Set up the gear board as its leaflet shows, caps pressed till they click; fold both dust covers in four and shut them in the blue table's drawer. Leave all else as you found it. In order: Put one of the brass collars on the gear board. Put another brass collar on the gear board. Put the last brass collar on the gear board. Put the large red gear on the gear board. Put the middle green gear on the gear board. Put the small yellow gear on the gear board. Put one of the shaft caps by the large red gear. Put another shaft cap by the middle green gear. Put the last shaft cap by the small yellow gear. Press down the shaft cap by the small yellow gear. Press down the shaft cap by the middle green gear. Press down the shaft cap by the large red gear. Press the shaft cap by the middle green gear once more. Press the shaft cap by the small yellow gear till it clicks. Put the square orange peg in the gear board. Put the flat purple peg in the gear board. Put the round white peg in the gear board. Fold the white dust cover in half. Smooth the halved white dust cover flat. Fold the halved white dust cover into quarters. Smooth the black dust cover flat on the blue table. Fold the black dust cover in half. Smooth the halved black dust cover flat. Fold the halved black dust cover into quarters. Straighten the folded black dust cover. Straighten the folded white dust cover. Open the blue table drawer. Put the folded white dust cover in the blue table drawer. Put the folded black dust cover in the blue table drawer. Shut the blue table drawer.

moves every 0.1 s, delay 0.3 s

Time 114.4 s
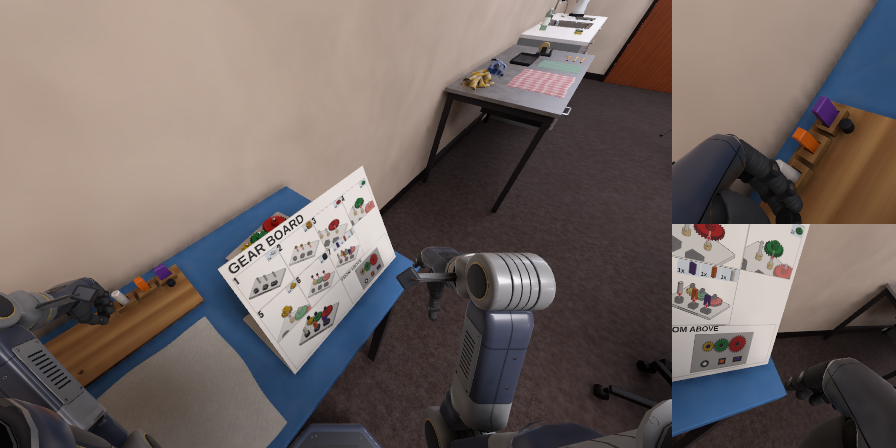C546 R545617317500600500500500600096t515488623i521606624m504606625r487607622l472604602e549634258 L380633316500600500533500406008t516467624i523448624m505441626r490457555l478459551e424632248 E500546

L532499535501511499500
L532499535501511499500
L532498534501511500500
L532498534501511500500t499485495i500502499m500512494
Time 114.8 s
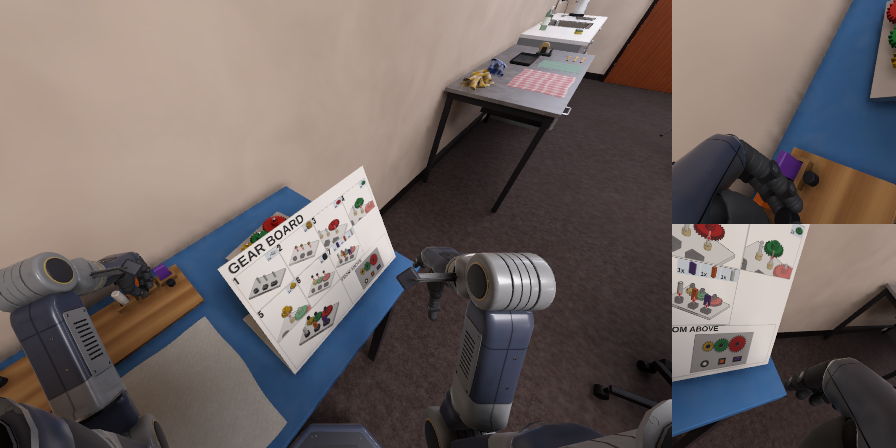C546 R545617317500600500500500600096t515488623i521606624m504606625r487607622l472604602e549634258 L392632329500600499519499402008t516467624i523447625m506440626r490457555l478459551e422630253 E500546

L532499535500511500500
L532499535500510500500t499483494m500513494e491489521
L532499534501509500500i499502499m499513493
L531499534501507500500t499482493m499514493
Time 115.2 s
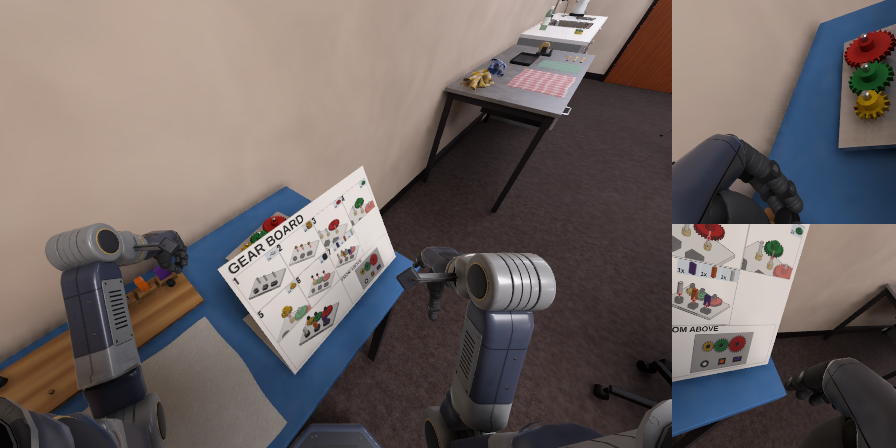C546 R545617317500600500500500600096t515488623i521606624m504606625r487607622l472604602e549634258 L406632345500600499503499400007t516467624i523448624m506440626r490457555l478459551e419627262 E500546

L532499534501506500500
L533499534501506500500t498483494
L532499534501505500500
L532500534501505500500
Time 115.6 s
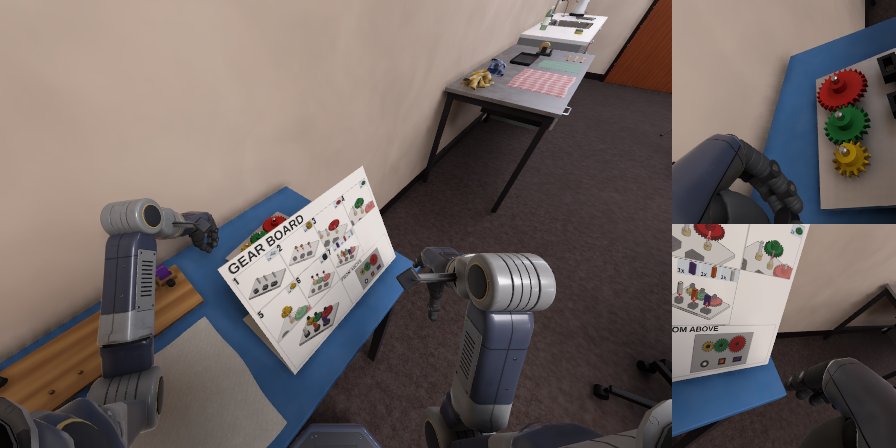C546 R545617317500600500500500600096t515488623i521606624m504606625r487607622l472604602e549634258 L420632361500600499490499401007t516466624i523448624m506440626r490457555l478459551e417622272 E500546

L532501534501504500500
L532502534501503500500
L532503533501502500500
L531506531
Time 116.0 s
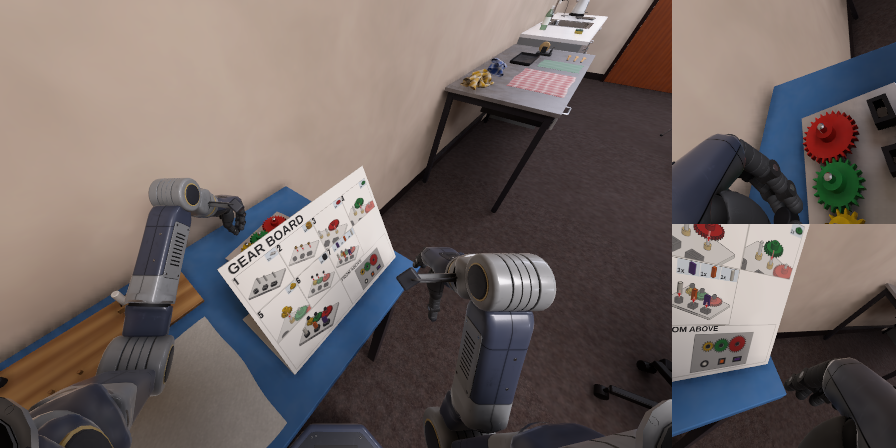C546 R545617317500600500500500600096t515488623i521606624m504606625r487607622l472604602e549634258 L434633377500600499482499402007t515466624i523448624m506440626r490457555l478459551e420615285 E500546

L528510527i500501500m499515492
L518513516
L507513506
L500508500t498485495i499500500m499514493
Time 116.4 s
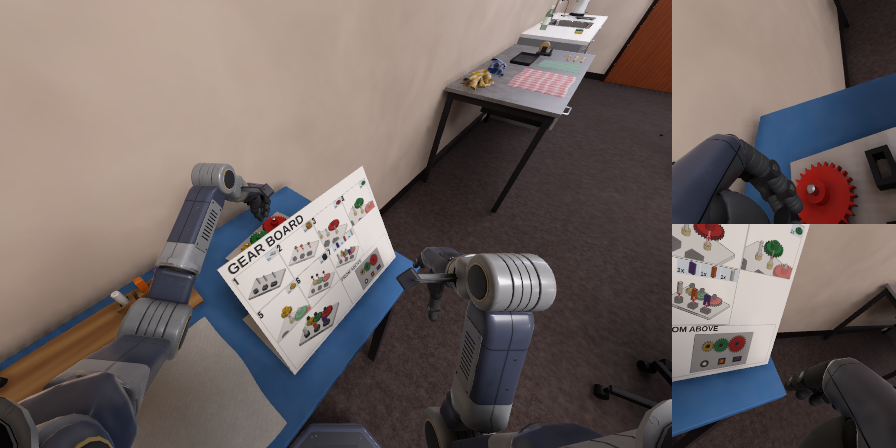C546 R545617317500600500500500600096t515488623i521606624m504606625r487607622l472604602e549634258 L447635391500600499479499402007t515466624i523448624m506440626r490457555l478459551e426608295 E500546

Li500499500
hold
Li500501500
hold
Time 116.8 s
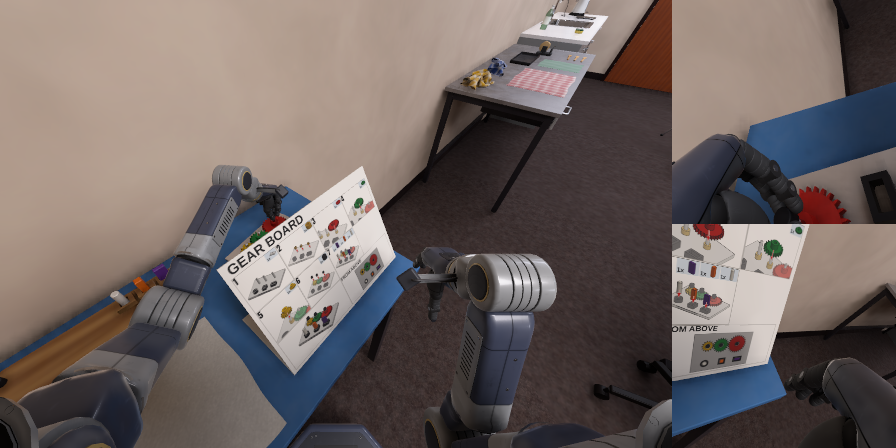C546 R545617317500600500500500600096t515488623i521606624m504606625r487607622l472604602e549634258 L451640394500600500479499402008t515466624i523447625m506440625r490457555l478459551e428608296 E500546

L501499499
hold
L501500498
L502501498
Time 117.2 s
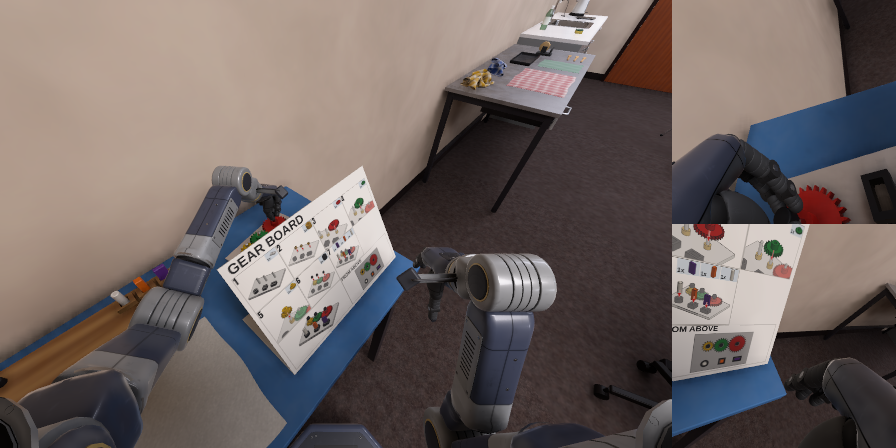C546 R545617317500600500500500600096t515488623i521606624m504606625r487607622l472604602e549634258 L451640394500600500479500402008t515466624i523447625m506440625r490457555l478459551e428608295 E500546

L501503499
L501503499
L500503499
L500502499
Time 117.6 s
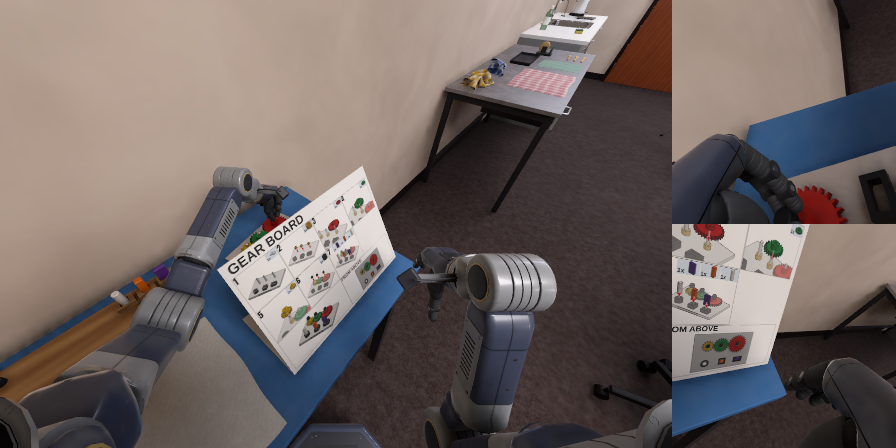C546 R545617317500600500500500600096t515488623i521606624m504606625r487607622l472604602e549634258 L451641394500600500479500402008t515466624i523447625m506440625r490457555l478459551e428608295 E500546

L500501498
hold
L500500499
hold
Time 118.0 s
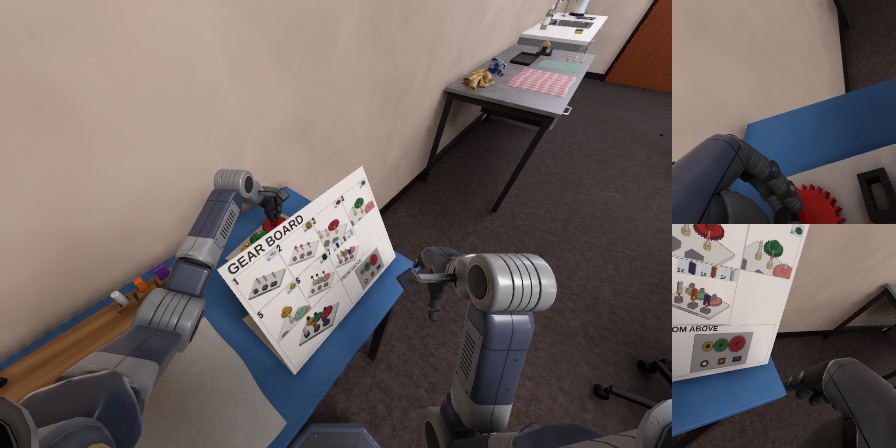C546 R545617317500600500500500600096t515488623i521606624m504606625r487607622l472604602e549634258 L451642394500600500479500402008t515466624i523447625m506440625r490457555l478459551e428609295 E500546

hold
hold
hold
L500500499
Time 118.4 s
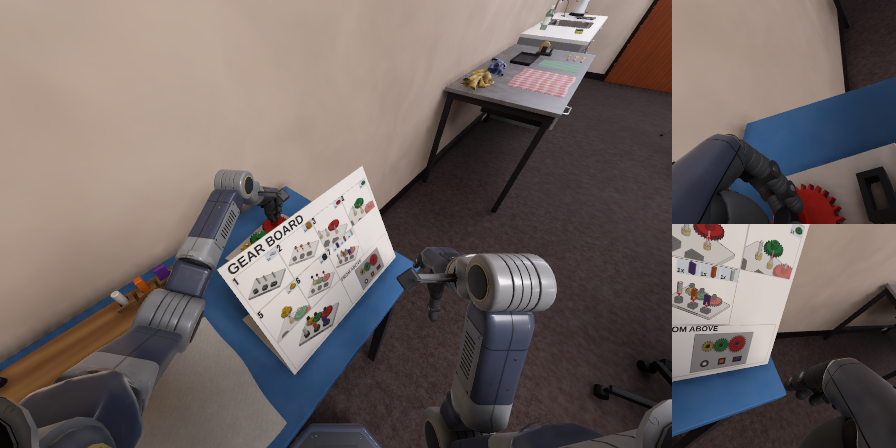C546 R545617317500600500500500600096t515488623i521606624m504606625r487607622l472604602e549634258 L451642394500600500479500402008t515466624i523447625m506440625r490457555l478459551e428609295 E500546

L500501499
L501502498
L501503498
L500503499
hold
L500502499t498483494m499515492
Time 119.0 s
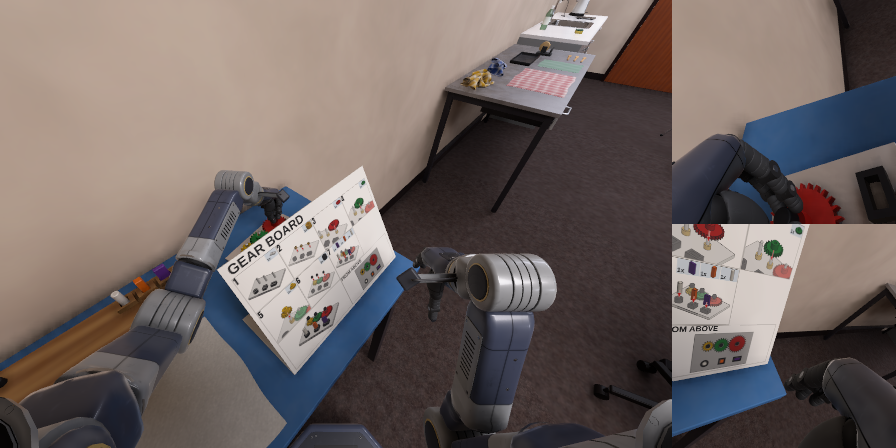C546 R545617317500600500500500600096t515488623i521606624m504606625r487607622l472604602e549634258 L451643394500600500479500402008t515466624i523447625m506440625r490457555l478459551e428609295 E500546

hold
Lm500515492
hold
hold
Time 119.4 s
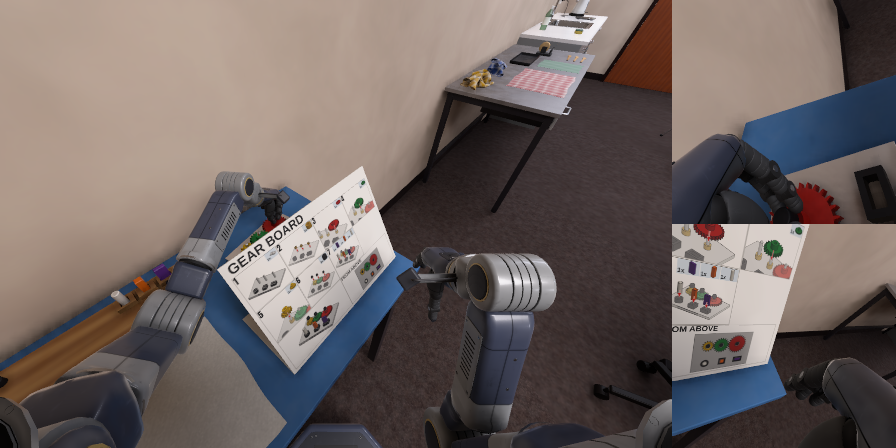C546 R545617317500600500500500600096t515488623i521606624m504606625r487607622l472604602e549634258 L451643394500600500479500402007t515466624i523447625m505441625r490457555l478459551e428609295 E500546

L500500498t499491498m499508497
L500499498t501500500m499501500
Lt500501500i500498500m499499500
Lt500502500i500497500m499498500
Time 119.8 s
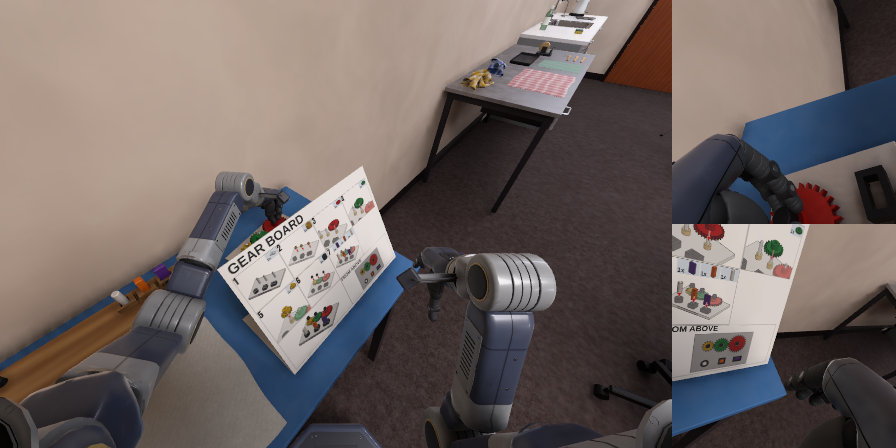C546 R545617317500600500500500600096t515488623i521606624m504606625r487607622l472604602e549634258 L451643394500600500479500402008t515467624i523447625m507440625r490457555l478459551e428609295 E500546

Lt500503499i500495500m499497499
Lt500508500i500488501m500492500r500501502l500501501
Lt500508500i500485501m501490500r500502506l501502505
Lm501494500r500501505l501501504
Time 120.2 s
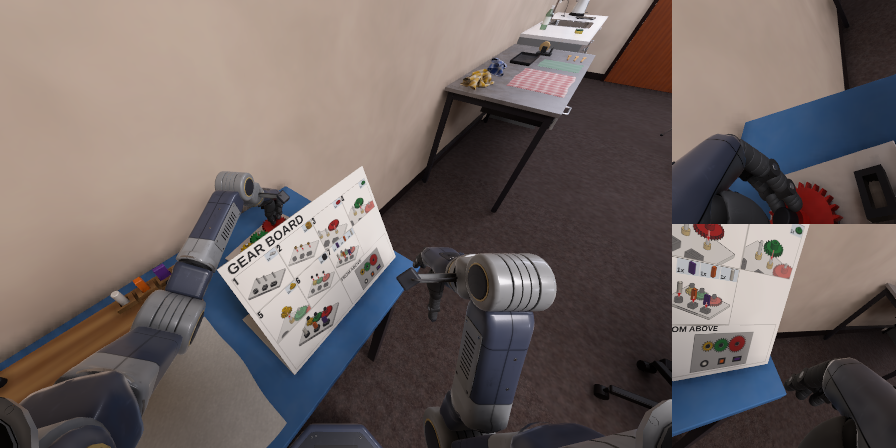C546 R545617317500600500500500600096t515488623i521606624m504606625r487607622l472604602e549634258 L451643394500600500479500402013t515469624i523444625m505438625r490457555l478459551e428609295 E500546

Lm501498500l501502504
Lr500501505l500501504
L500498499r500501505
L500492499r500501503l500499503
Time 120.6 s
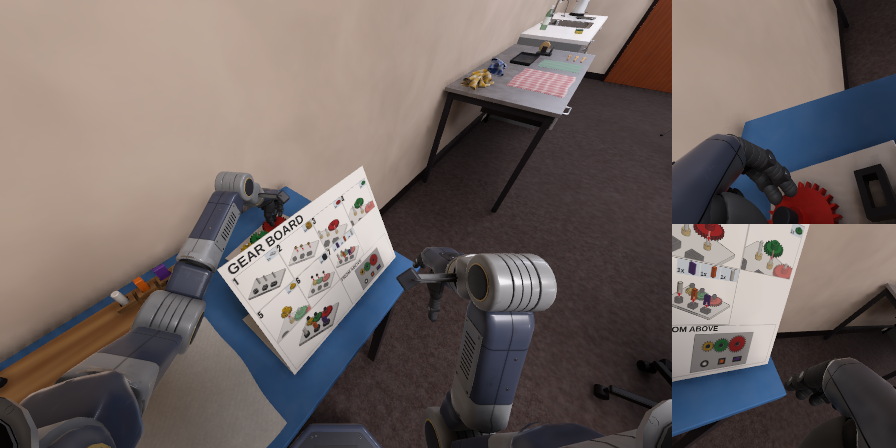C546 R545617317500600500500500600096t515488623i521606624m504606625r487607622l472604602e549634258 L451643394500600500479500402033t515477624i523430626m506429625r490459561l479461555e428609295 E500546

L498485497r500500502
L490481487501499500500r500500501l501500501e488502494
L480482475500498500500
L471488466500497499500
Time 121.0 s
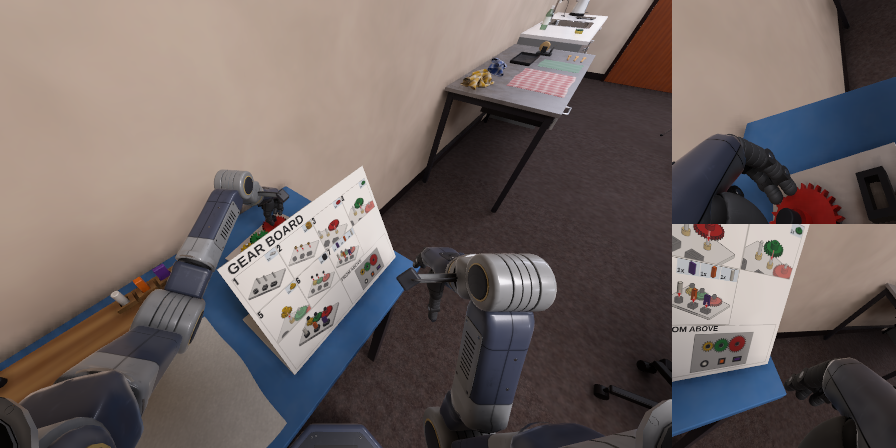C546 R545617317500600500500500600096t515488623i521606624m504606625r487607622l472604602e549634258 L451640394500600500479500402033t515478624i523429626m506429625r490460566l478461559e428609295 E500546

L467493462500496499500
L465496461499495500500
L465496462499494500500
L466497462499494500500
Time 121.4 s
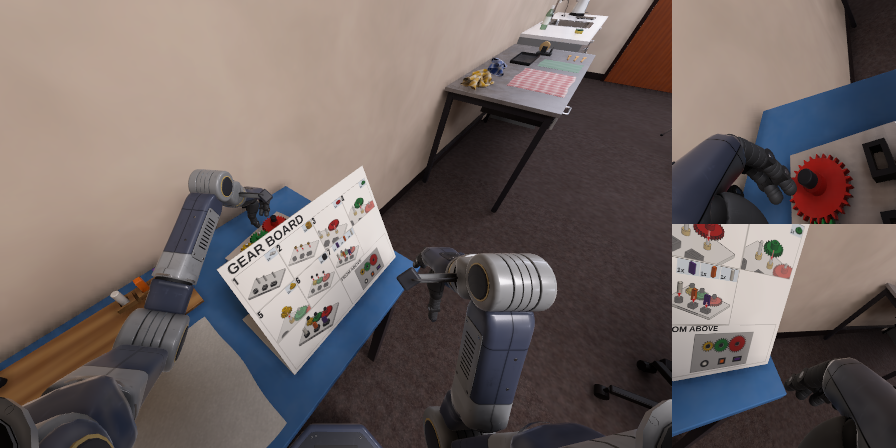C546 R545617317500600500500500600096t515488623i521606624m504606625r487607622l472604602e549634258 L440634381501600501484501401033t515478624i523429626m506429625r490460566l479461560e421615285 E500546

L466499462499494500500
L465499462499494500500
L464499462499494500500
L465499462500494500500
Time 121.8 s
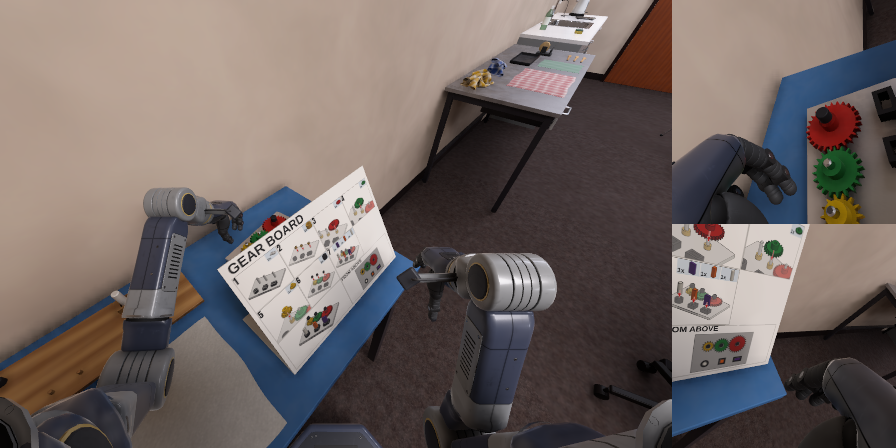C546 R545617317500600500500500600096t515488623i521606624m504606625r487607622l472604602e549634258 L424633365501600501493501400033t515478624i523429626m506429625r490460566l479461560e419622272 E500546

L465499462500493500500
L465500462499493501500
L465500463499494501500
L464500464499495500500
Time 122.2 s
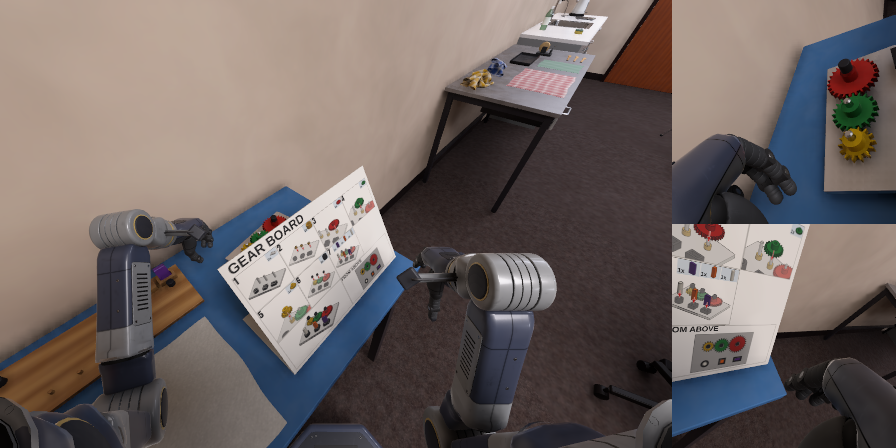C546 R545617317500600500500500600096t515488623i521606624m504606625r487607622l472604602e549634258 L409633348501600501503501400033t515478624i523429626m506429625r490460566l479461560e420628261 E500546

L463500465499494500500e498502484
L462500466500494500500e496501486
L462500467500494500500
L461500469500494500500
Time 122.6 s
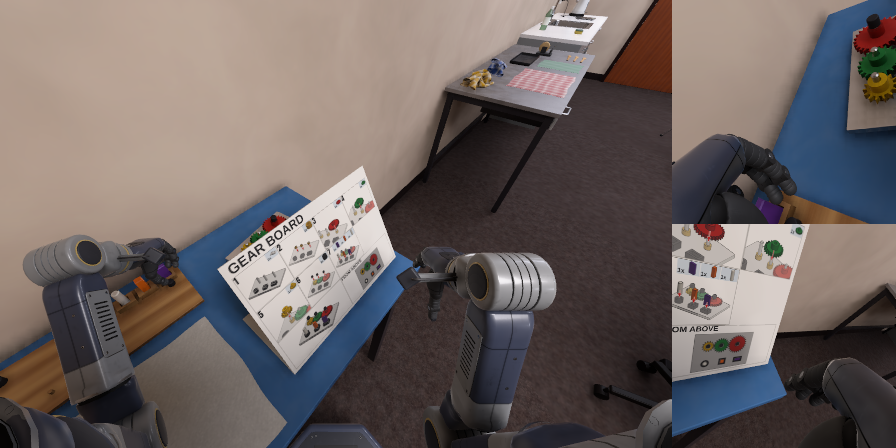C546 R545617317500600500500500600096t515488623i521606624m504606625r487607622l472604602e549634258 L393633333500600501512501401033t515478624i523429626m506429625r490460566l479461560e421630253 E500546

L460500470499494500500
L459500470499494500500
L458500471500494500500
L458500471500493501500
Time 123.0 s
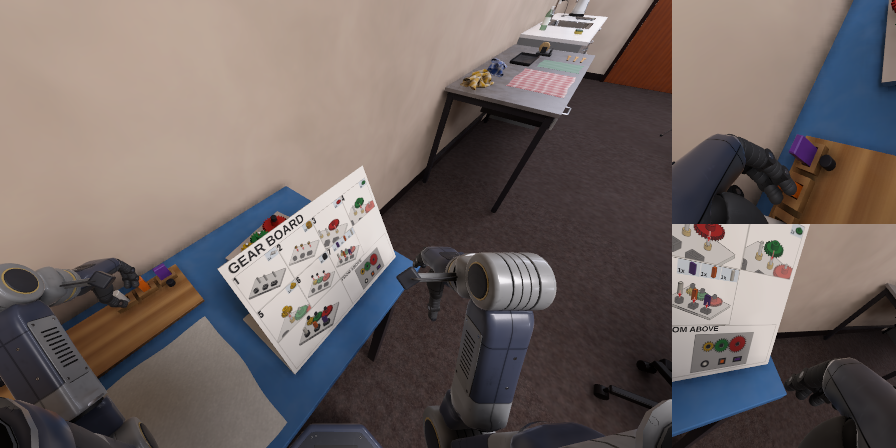C546 R545617317500600500500500600096t515488623i521606624m504606625r487607622l472604602e549634258 L375633319501600501521501402033t515478624i523429626m506429625r490460566l479461560e419630249 E500546

L459501472500493501500
L458501472500494500500
L458501472500494500500
L458501472500494501500e482489492
